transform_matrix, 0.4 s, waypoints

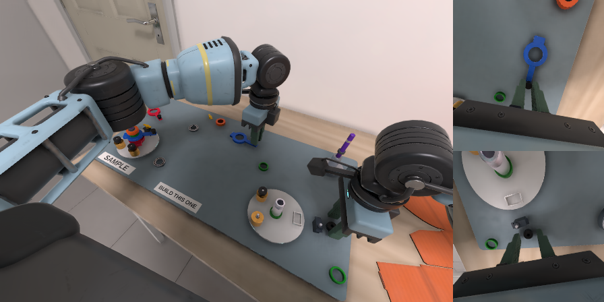R 438 -122 36, 0 1 -100, 100 5 0, 33. L 615 97 44, 0 0 -100, 97 -24 0, 13. Base. Head 22 47. Camera 217 30 413, 63 26 -73, 38 -93 0
right matrix: -0.047 0.999 0.000 0.438 0.999 0.047 0.007 -0.122 0.007 0.000 -1.000 0.036; gripper: 0.033
left matrix: 0.242 0.970 0.003 0.615 0.970 -0.242 0.001 0.097 0.002 0.002 -1.000 0.044; gripper: 0.013
base: 0.000 0.000 0.000
head: 0.386 0.821

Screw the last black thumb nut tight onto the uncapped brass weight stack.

right matrix: -0.048 0.999 0.000 0.438 0.999 0.048 0.008 -0.122 0.008 0.001 -1.000 0.027; gripper: 0.009
left matrix: 0.243 0.970 0.002 0.616 0.970 -0.243 0.002 0.097 0.002 0.001 -1.000 0.035; gripper: 0.006
head: 0.383 0.821
